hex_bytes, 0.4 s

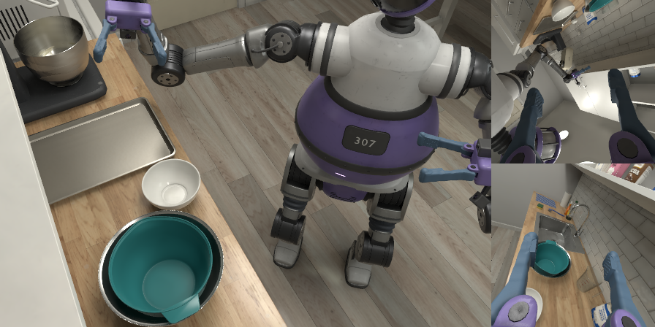R -217 521 661, 17 17 -97, -95 -23 -20, 100. L 348 660 528, -96 12 24, -26 -20 -94, 100. Camera 970, 0 79 61, 100 0 0

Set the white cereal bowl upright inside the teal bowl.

7887CE8017B37CB8A70F6800800800800800800000
